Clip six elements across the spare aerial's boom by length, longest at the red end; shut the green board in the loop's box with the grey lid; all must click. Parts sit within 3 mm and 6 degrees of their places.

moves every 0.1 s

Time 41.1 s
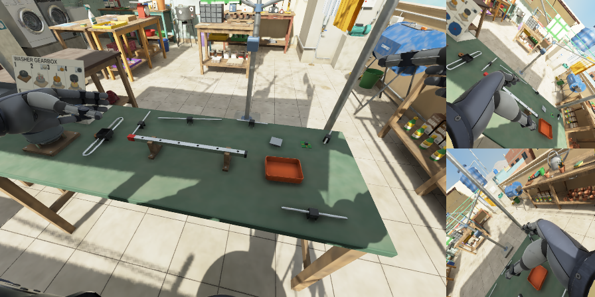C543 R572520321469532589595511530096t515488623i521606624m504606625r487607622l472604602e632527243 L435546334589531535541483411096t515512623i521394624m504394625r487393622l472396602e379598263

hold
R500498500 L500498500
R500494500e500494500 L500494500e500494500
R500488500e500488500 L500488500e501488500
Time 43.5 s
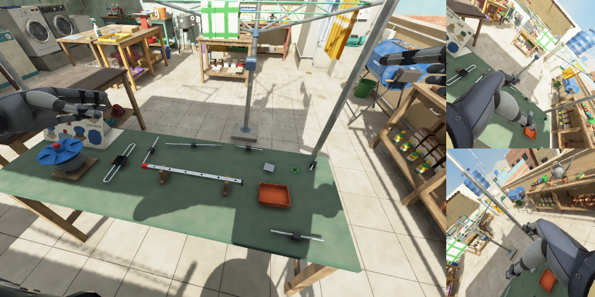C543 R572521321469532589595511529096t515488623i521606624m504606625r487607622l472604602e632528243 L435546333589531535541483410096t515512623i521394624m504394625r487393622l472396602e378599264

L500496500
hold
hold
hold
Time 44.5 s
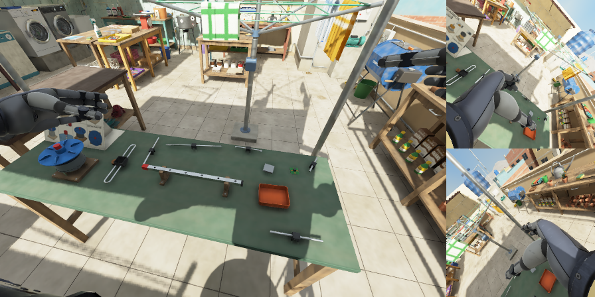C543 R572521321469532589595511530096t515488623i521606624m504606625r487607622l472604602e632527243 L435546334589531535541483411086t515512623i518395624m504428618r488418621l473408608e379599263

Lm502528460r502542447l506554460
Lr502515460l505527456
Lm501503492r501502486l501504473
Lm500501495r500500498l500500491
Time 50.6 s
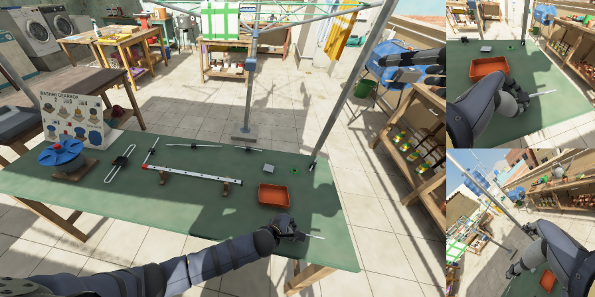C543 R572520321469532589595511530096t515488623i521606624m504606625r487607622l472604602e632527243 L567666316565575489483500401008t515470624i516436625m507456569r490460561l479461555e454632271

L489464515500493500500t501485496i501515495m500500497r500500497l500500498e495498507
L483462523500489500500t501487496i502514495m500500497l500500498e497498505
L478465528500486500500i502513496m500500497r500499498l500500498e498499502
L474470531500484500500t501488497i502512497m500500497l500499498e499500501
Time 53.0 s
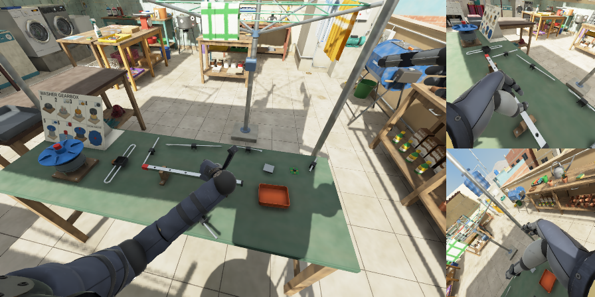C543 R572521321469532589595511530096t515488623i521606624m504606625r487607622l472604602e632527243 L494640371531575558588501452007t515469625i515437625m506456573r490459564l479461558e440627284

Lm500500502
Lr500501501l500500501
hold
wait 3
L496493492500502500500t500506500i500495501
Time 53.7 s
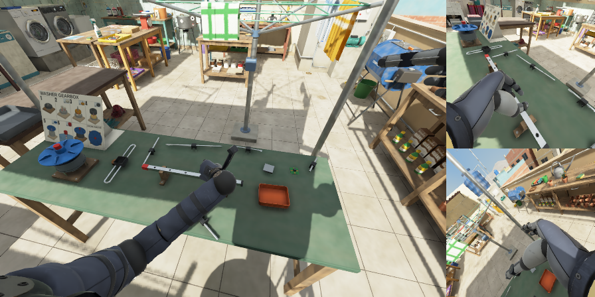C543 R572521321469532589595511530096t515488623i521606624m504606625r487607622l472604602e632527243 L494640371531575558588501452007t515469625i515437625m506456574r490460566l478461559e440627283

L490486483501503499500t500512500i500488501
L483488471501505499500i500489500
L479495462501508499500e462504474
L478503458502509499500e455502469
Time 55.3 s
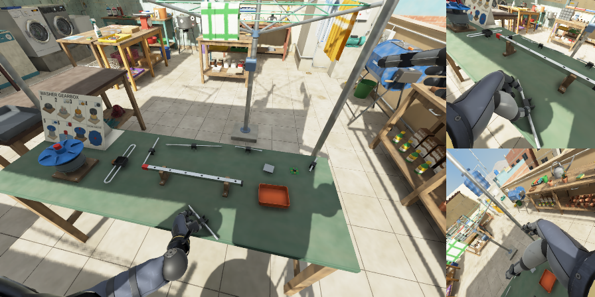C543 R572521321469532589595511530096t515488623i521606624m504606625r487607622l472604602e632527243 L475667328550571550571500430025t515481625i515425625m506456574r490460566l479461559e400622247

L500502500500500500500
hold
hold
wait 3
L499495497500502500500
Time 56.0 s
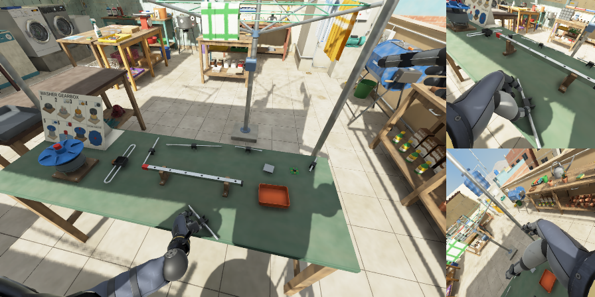C543 R572521321469532589595511530096t515488623i521606624m504606625r487607622l472604602e632527243 L475667328550571550571500430025t515481625i515425625m506456574r490460566l479461559e400622246

L499492495500504500500
L500500496
L500508498
L500508499
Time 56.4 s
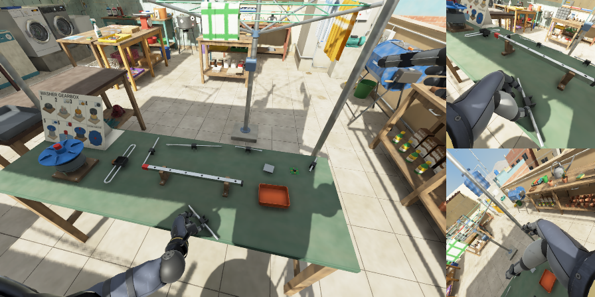C543 R572521321469532589595511530096t515488623i521606624m504606625r487607622l472604602e632527243 L475667327551571548569500427025t515481625i515425625m506456574r490460566l479461559e399621246

hold
hold
hold
L504505504500501500500
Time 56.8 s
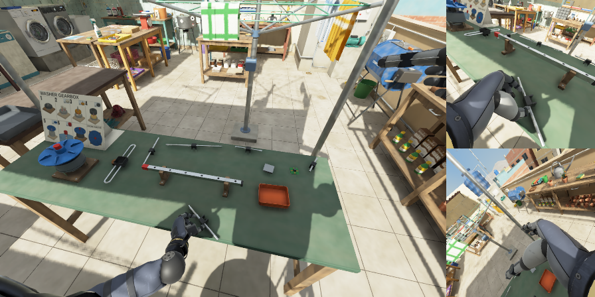C543 R572521321469532589595511530096t515488623i521606624m504606625r487607622l472604602e632527243 L475668327551571548569500427025t515481625i515425625m506456574r490460566l479461559e399621246

L507509507
L509511508
L509512508
L509511508
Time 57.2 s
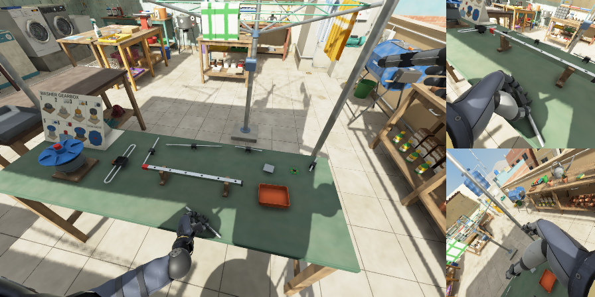C543 R572521321469532589595511529096t515488623i521606624m504606625r487607622l472604602e632527243 L479673330552570548568500427025t517481625i515425625m506456574r490460566l479461559e403624248

L507511506
L504508504t497500500
hold
Lt496501499
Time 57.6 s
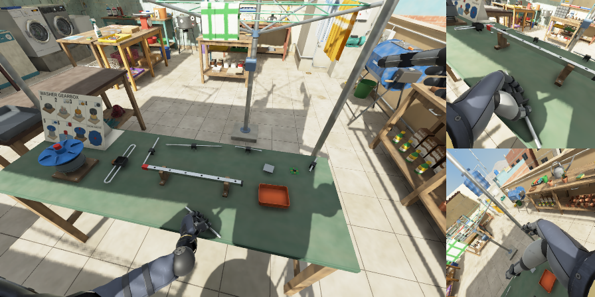C543 R572521321469532589595511530096t515488623i521606624m504606625r487607622l472604602e632527243 L480675332552571548568500427025t518481625i515425625m506456574r490460566l479461559e406625248

Lt496495499i500504500
Lt497489500i500511500
Lt498498500i500504500
Lt499491498i501509498m500500499r500500499l500500499
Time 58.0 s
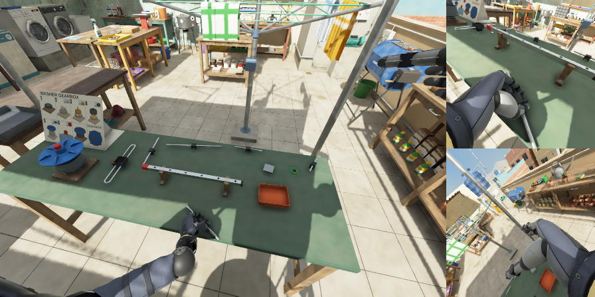C543 R572521321469532589595511530096t515488623i521606624m504606625r487607622l472604602e632527243 L480675331552571548568500427016t517475624i516431625m506456574r490460566l478461559e406625248

Lt500485496i502515496m500500497r500500497l501500497
Lt500484496i502515496
Lt500489498i501511498m500500497r500500497
Lt499493498i500507498m500500497r500500497l501500498
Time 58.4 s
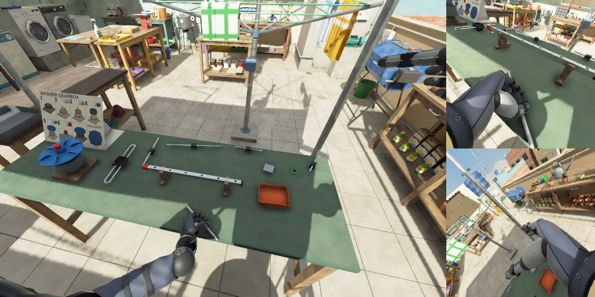C543 R572521321469532589595511530096t515488623i521606624m504606625r487607622l472604602e632527243 L480675331552571548568500427011t516472624i516434625m506456571r490460562l479461557e406625248

L500499500m500500497l500500498e498499504
L500498500t500493498m500500497r500500497l500500498
L499496500m500500497r500500497l500500498
L499492500
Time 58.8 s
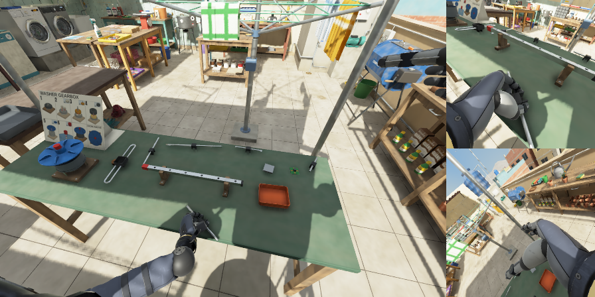C543 R572521321469532589595511530096t515488623i521606624m504606625r487607622l472604602e632527243 L480674331552571548568500427012t516472623i515434625m506456567r490460559l479461554e405625249

L498487501499501501500t501492498i501508498m500500497r500499498l500499498
L495482503496503504500
L491478505493504508500
L486479506491506511500m500499498r499499499l500499499
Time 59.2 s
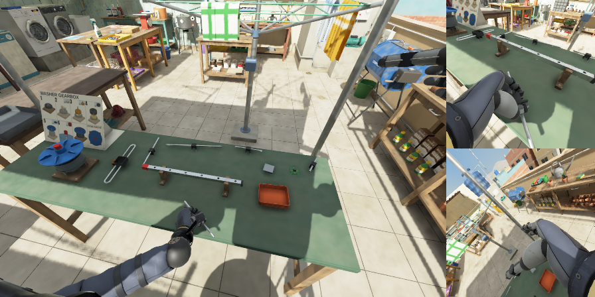C543 R572521321469532589595511530096t515488623i521606624m504606625r487607622l472604602e632527243 L477666333548578541565500424012t516472623i515434625m506456564r490459557l479460552e401623253

L484482506490507512500t501491498i502509498
L482485506490508513500r500499499l500499499e484484526
L481488506490508514500t500492498i501508498r500499499
L479491507490508514500t501491498i501509498r500498499
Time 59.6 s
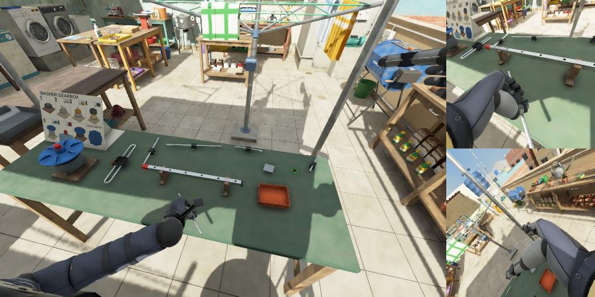C543 R572521321469532589595511530096t515488623i521606624m504606625r487607622l472604602e632527243 L469661334535591524556500417012t516472623i516434625m506455563r490458556l478458551e395616262

L479493507490507514500t500492499i500508498
L478494507491507514500i501508498
L477495507491508515500
L475496508492508515500t501492498
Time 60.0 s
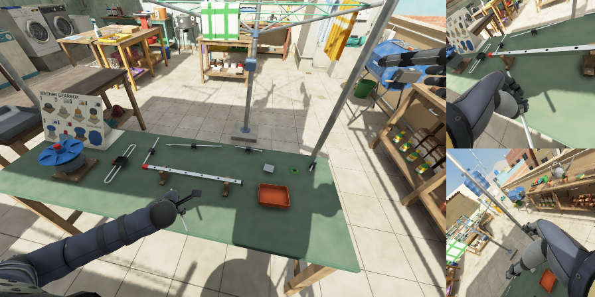C543 R572521321469532589595511530096t515488623i521606624m504606625r487607622l472604602e632527243 L458659337516598508546500411012t516472624i515434625m506455563r490457556l478458551e391611270

L475497508492507515500
L474499508493507516500e494486515
L474500509493508516500
L473501509494508516500
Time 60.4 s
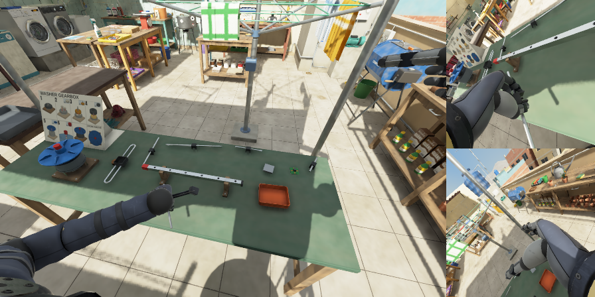C543 R572521321469532589595511530096t515488623i521606624m504606625r487607622l472604602e632527243 L446659340494600497536499407012t516472624i516434625m506455563r490457556l478458551e388605276

L473502509494507516500
L472502510495507516500
L472503510495507516500
L471505510495507517500
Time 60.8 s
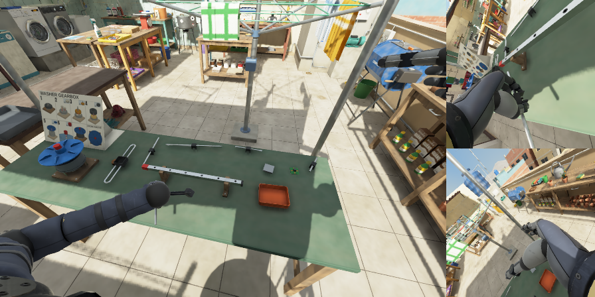C543 R572521321469532589595511530096t515488623i521606624m504606625r487607622l472604602e632527243 L433660344470595491526499403012t516472624i516434625m506455563r490457556l478458551e387601279

L471506511496508517500
L471508511497508517500t500491498i501510498
L471510512497507516500
L471513512498507516500t501489497i502512497
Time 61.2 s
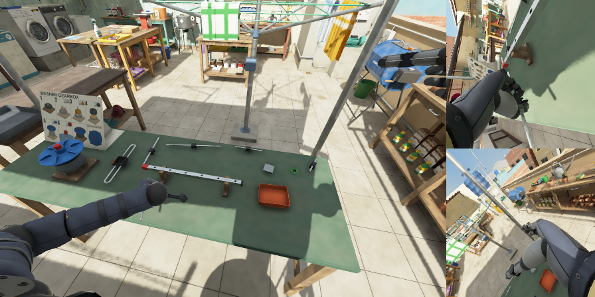C543 R572521321469532589595511530096t515488623i521606624m504606625r487607622l472604602e632527243 L420664349446584491515499401012t516472624i515434625m506455563r490457556l478458551e387600281

L472515512498508516500t501491497i501509497e501498505
L476518511499507514500t501488497i501512497
L481519509500505511500t501486496i502514496
L489518505500503507500t501484495i502516495
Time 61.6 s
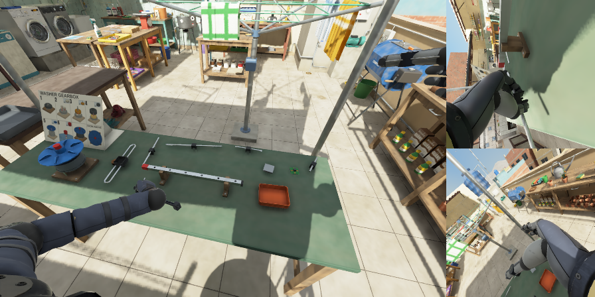C543 R572521321469532589595511529096t515488623i521606624m504606625r487607622l472604602e632527243 L410671353431572495507499400011t516471624i515434625m506455563r490457556l478458551e389600283

L494515502500502504500t501482495i503518494
L498513500t501489497i502511496
L499511500t500493498i501508498
L500508500
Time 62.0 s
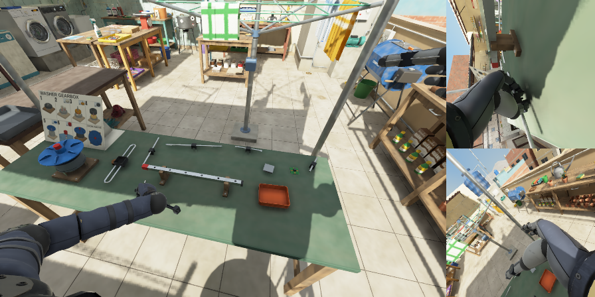C543 R572520321469532589595511530096t515488623i521606624m504606625r487607622l472604602e632527243 L409676354429570496505499400012t515472624i515434625m506455563r490457556l478458551e391603283

L500506500t500494499i501506499
L500505499t502498500i501502500
Lt502500500i501499500
Lt502502500i501498500
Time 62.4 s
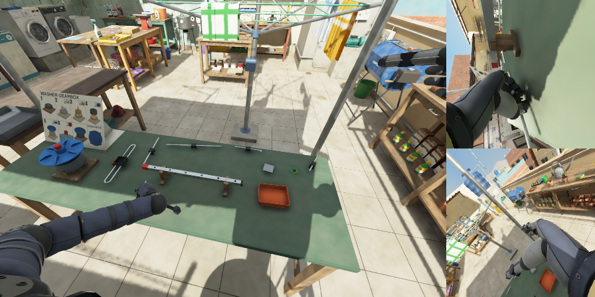C543 R572521321469532589595511530096t515488623i521606624m504606625r487607622l472604602e632527243 L408676354429570496505500400013t514472624i515434625m506455563r490457556l478458551e391604284

Lt502503500i501496500
Lt502504500i501495500
Lt502507501i500492501m500501505r500502504l501502502
Lt502508501i500490501m500501506r500501503l501502505
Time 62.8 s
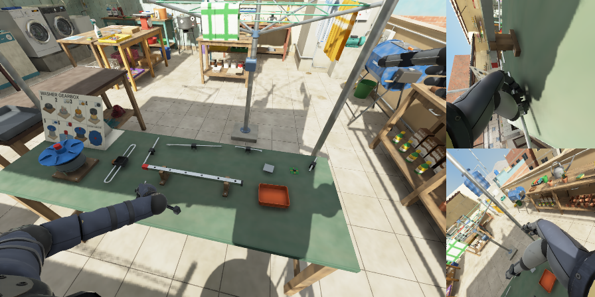C543 R572521321469532589595511530096t515488623i521606624m504606625r487607622l472604602e632527243 L408676354429570496505500400017t514476624i515432624m506456565r490458558l479460552e391604283

Lt502509501i500489502m500500506r500502507l500501504
Lt503508501i501490502m500500506r500500504l500501503
Li501492501m500500502r500500504
L500504499i502493501m500500502r500500502l500500502
L500503500t504502500m500500502r500500502l500500502
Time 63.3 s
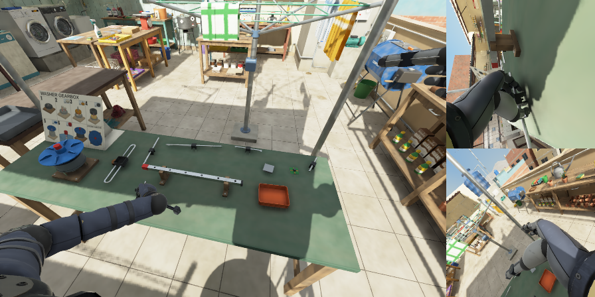C543 R572520321469532589595511530096t515488623i521606624m504606625r487607622l472604602e632527243 L409676354429570496505500400028t514483624i514424626m506456571r490459564l478461557e391604283

L504500500t503501500i501498500m500500503r500501503l501500503
L509496500t502493499i501506499r500501501
L514489501t501485498i501515498m500500498r500500498l501500499
L517481501t501478496i502521496m500500497r500500497l500500497
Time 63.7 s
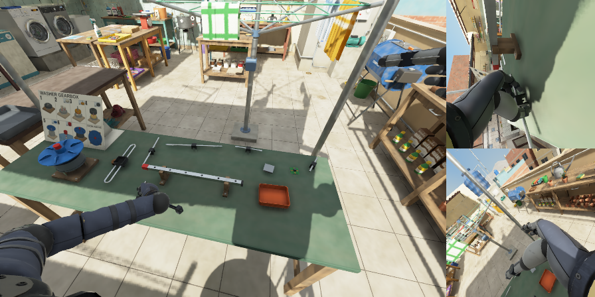C543 R572520321469533589595511530096t515488623i521606624m504606625r487607622l472604602e632527243 L412674354429571496505500400020t516477624i516429625m506456573r490460565l479461559e392604283

L517473501t499503501i499497501m500500501r500500501l500500501
L513469500l500500502
L506479500t499513502l500500502
L502493500
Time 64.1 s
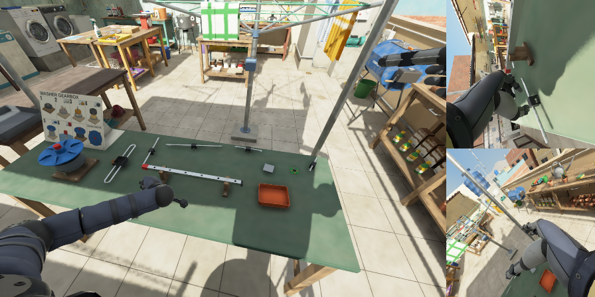C543 R572520321469532589595511530096t515488623i521606624m504606625r487607622l472604602e632527243 L417663354429571496505500400022t515479624i515427626m506456574r490460566l479461559e391602285

hold
hold
L499489498500497497500e495492502
L499478496500494494500
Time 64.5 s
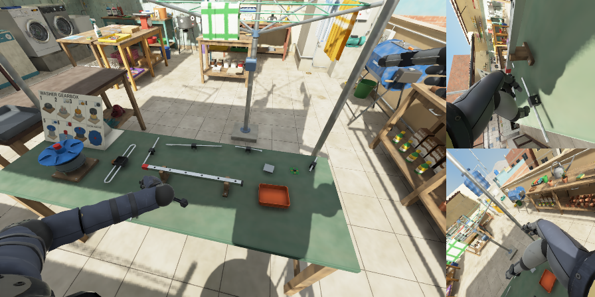C543 R572521321469532589595511530096t515488623i521606624m504606625r487607622l472604602e632527243 L418662354431572495507499400024t515480624i515426626m506456574r490460566l479461559e391601285

L498475494501491491500
L497480491502488489500t500499500i500502499
L496485491502487488500
L497488491503487487500i500501500
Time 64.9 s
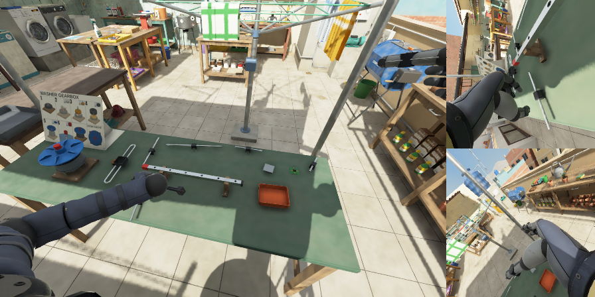C543 R572521321469532589595511530096t515488623i521606624m504606625r487607622l472604602e632527243 L417654350444582487522500403023t515480624i515428625m506456574r490460566l479461559e387597284

L498490492504486487500t500499500
L498492493504486488500
L499493494504487488500
L498494494505487488500
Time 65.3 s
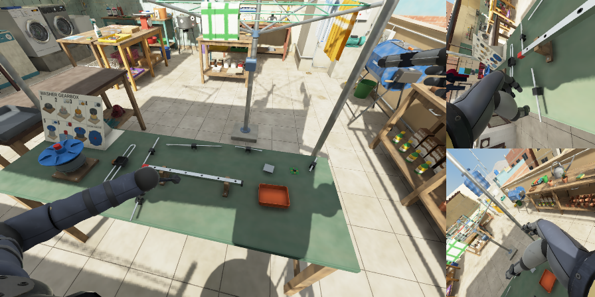C543 R572521321469532589595511530096t515488623i521606624m504606625r487607622l472604602e632527243 L417650347463591483541499409022t515479624i515427626m506456574r490460566l479461559e383595280

L498495494506486489500
L499497495507486489500
L499497496507487489500
L498497496507487490500
